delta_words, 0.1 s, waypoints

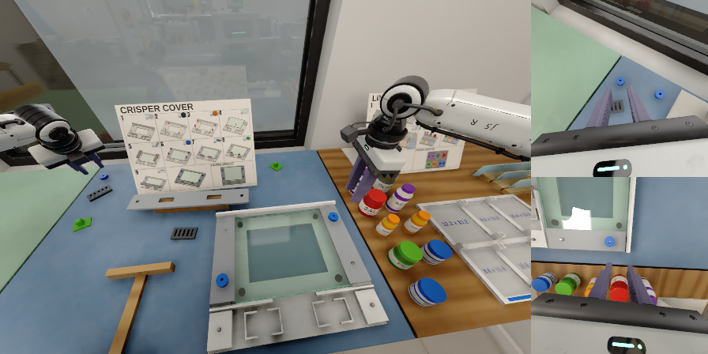R 249 382 324, 1 100 0, -2 0 100, 34. L -586 399 446, -43 82 38, 67 1 74, 34. Base. Camera 495, 0 71 71, 100 0 0

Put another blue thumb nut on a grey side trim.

R right 0 L left 10 down 6 away 8 cw 1 open 8 B500500500
